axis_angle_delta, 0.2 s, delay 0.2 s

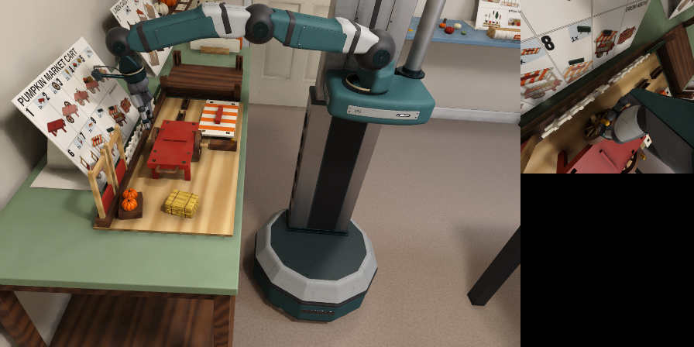R 199 -630 910, 56 32 -77, -80 -2 -59, 0, tips 17 46 122, 17 66 109, 6 40 64. Base. Camera 1096 -311 1501, -77 2 -63, -4 100 8

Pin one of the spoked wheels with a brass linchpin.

position: 0.0 -0.1 -1.0; rotation: -0.49 0.09 -0.87 0.4; thumb: 0.2 0.9 -0.4; index: 0.1 -0.4 -0.1; middle: 0.0 0.0 0.0
base: 0.0 0.0 0.0
